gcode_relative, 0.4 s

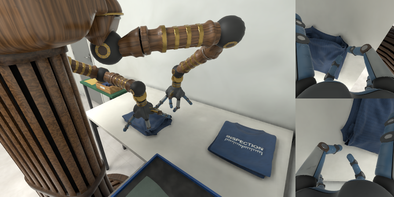R 495 -425 116, 0 12 -99, 82 56 7, 28, tips 0 -24 179, 144 0 159, 0 24 179, -146 0 157. L 275 -300 111, 20 -4 -98, -84 -51 -15, 28, tips 0 24 179, 144 0 160, 0 -24 179, -146 0 157. Base. Camera -422 -579 694, 83 31 -47, 31 -95 -8

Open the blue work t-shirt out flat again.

T1 G91 G1 X-4.8 Y8.4 Z-12.0 A-0.5 B-0.6 C4.9 S60.4
T1 M100 (thumb) 0.0 -11.6 0.0
T1 M100 (middle) 0.0 11.5 -0.1
T2 G91 G1 X-8.0 Y9.0 Z-2.3 A0.4 B-0.4 C-4.1 S50.3
T2 M100 (thumb) 0.0 6.5 0.0
T2 M100 (middle) 0.0 -6.9 0.0
